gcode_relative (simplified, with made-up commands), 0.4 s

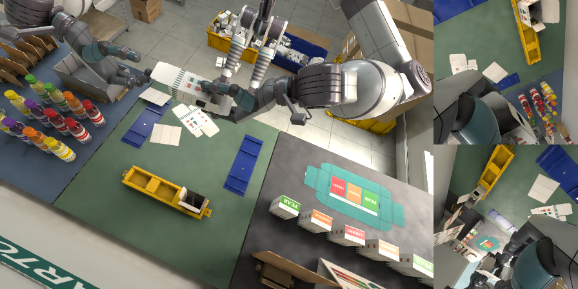R 780 -127 350, -15 96 24, -3 24 -97, 32, tips 21 32 153, 30 84 155, 6 84 154. L 750 39 321, 18 -98 9, 1 9 100, 38, tips 22 -28 153, 30 -85 155, 6 -87 154. Base. Camera 1068 157 711, -46 -9 -88, -41 91 12

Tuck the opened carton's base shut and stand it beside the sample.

T1 G91 G1 X-1.4 Y15.8 Z-1.2 A0.2 B0.0 C0.2 S32.1
T2 G91 G1 X0.0 Y0.0 Z0.0 A0.0 B0.0 C0.0 S23.2
